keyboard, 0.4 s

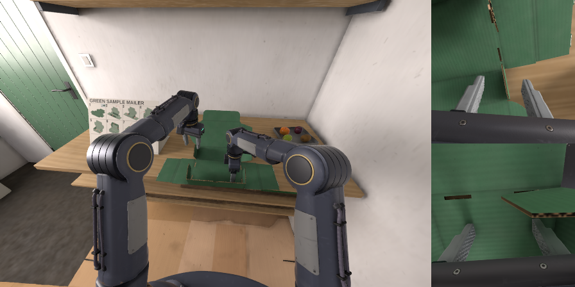R 87 551 472, 0 100 0, -6 0 -100, 80. L -107 423 542, -2 100 10, -93 -5 35, 52. Base. Camera 1415, 1 61 79, 100 -1 0

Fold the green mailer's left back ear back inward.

L> a5 r2 w22 k1 q14 l2 x5
